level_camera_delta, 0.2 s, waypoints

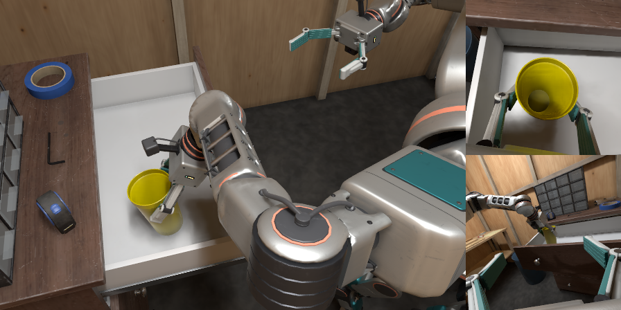R 184 605 770, -77 7 -64, -63 9 77, 144. L -158 748 493, -50 86 -5, -8 1 100, 84. Camera 860, 0 78 63, 100 0 0

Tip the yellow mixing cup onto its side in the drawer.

R500500500500500500501 L472502509503500480494
